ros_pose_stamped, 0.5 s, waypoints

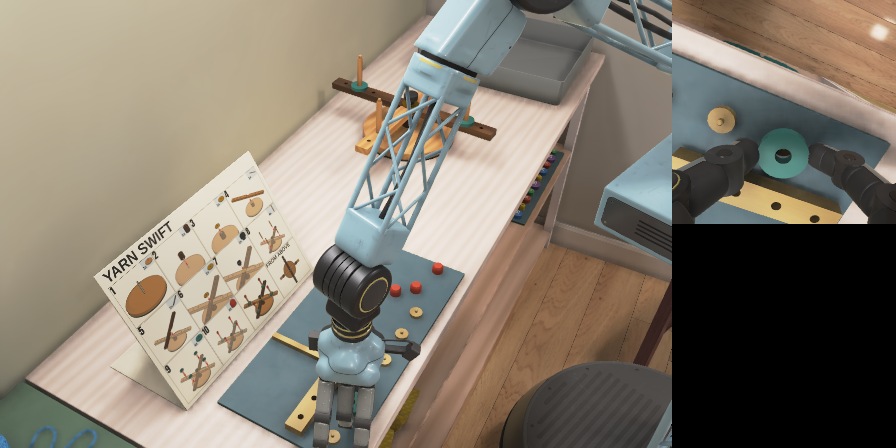R 310 646 41, 0 0 -100, -59 81 0, 37, tips 0 -32 175, 30 104 172, 0 28 177, -30 105 171. Base. Camera -171 1125 1006, 55 -52 -65, -69 -73 -1
pose: {position: {x: 0.3102, y: 0.6460, z: 0.0410}, orientation: {x: 0.311, y: -0.950, z: 0.000, w: 0.001}}
gripper: {position: 0.0370}
thumb: {thumb_x: 0.0000, thumb_y: -0.0319, thumb_z: 0.1753}
index: {index_x: 0.0303, index_y: 0.1040, index_z: 0.1723}
middle: {middle_x: 0.0000, middle_y: 0.0284, middle_z: 0.1774}
ring: {ring_x: -0.0303, ring_y: 0.1052, ring_z: 0.1708}
base: {forward: 0.0000, left: 0.0000, turn_left: 0.000}

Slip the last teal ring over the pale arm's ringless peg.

pose: {position: {x: 0.3628, y: 0.5862, z: 0.1055}, orientation: {x: 0.331, y: -0.944, z: -0.001, w: -0.003}}
gripper: {position: 0.0205}
thumb: {thumb_x: 0.0000, thumb_y: -0.0205, thumb_z: 0.1724}
index: {index_x: 0.0303, index_y: 0.0981, index_z: 0.1755}
middle: {middle_x: 0.0000, middle_y: 0.0127, middle_z: 0.1729}
ring: {ring_x: -0.0303, ring_y: 0.0948, ring_z: 0.1763}
